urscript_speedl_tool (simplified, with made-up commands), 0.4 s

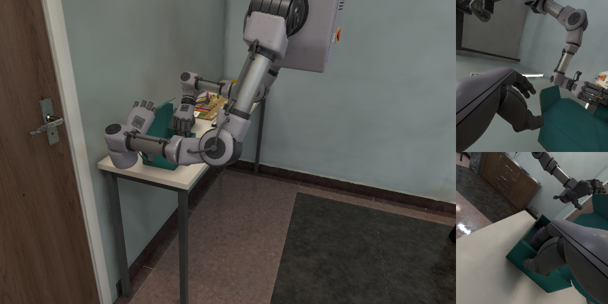R -149 570 1256, -3 98 -17, -14 -17 -98, 8, tips 15 33 124, 21 56 126, 5 54 125, -11 52 122, -29 51 109. L -266 412 1039, -21 26 94, -44 84 -33, 49, tips 15 -15 124, 23 -79 126, 5 -79 125, -14 -79 122, -35 -79 110. Base. Camera 624, 2 45 89, 100 -5 0

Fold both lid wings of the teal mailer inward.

right: speedl(in_tool([0.006, 0.005, -0.024, 0.00, 0.00, 0.00]), a=5)
right: rq_move(215)
right: set_thumb([0.000, -0.013, 0.001])
right: set_index([0.002, 0.015, -0.001])
right: set_middle([0.000, 0.015, 0.001])
right: set_ring([-0.002, 0.015, -0.001])
right: set_little([-0.001, 0.015, 0.000])
left: speedl(in_tool([0.008, 0.056, -0.068, -0.36, 0.03, 0.19]), a=5)
left: rq_move(37)
left: set_thumb([0.000, 0.033, 0.000])
left: set_index([0.003, -0.035, 0.000])
left: set_middle([0.000, -0.036, 0.000])
left: set_ring([-0.003, -0.036, 0.000])
left: set_little([-0.006, -0.032, -0.007])
set_base([0.000, 0.000, 0.000])
